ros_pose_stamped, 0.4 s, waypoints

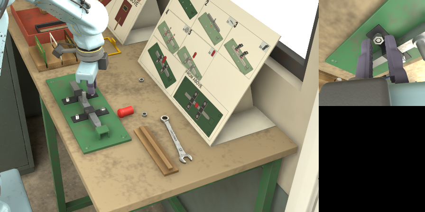R 417 266 956, 1 0 -100, -53 -85 -1, 17. Camera 111 -741 1667, 36 72 -60, 90 -43 2
pose: {position: {x: 0.4173, y: 0.2663, z: 0.9562}, orientation: {x: -0.962, y: 0.274, z: -0.005, w: 0.002}}
gripper: {position: 0.0171}

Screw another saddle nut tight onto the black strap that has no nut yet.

pose: {position: {x: 0.4100, y: 0.2669, z: 0.9563}, orientation: {x: -0.983, y: -0.181, z: -0.006, w: 0.000}}
